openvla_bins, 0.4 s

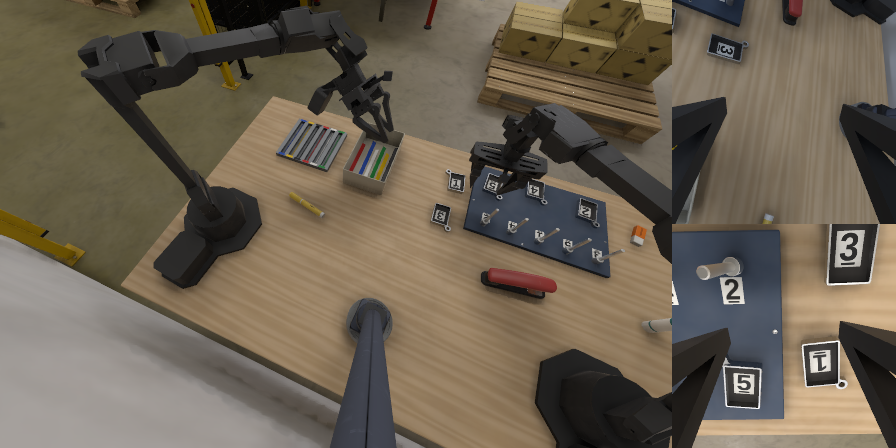R 374 -93 651, -1 49 87, -94 -31 16, 63. L 100 -188 536, 53 76 37, -32 58 -75, 66. Camera 1449, 0 -46 -89

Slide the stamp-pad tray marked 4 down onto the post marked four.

195 114 136 125 125 130 244 128 128 128 128 128 128 255
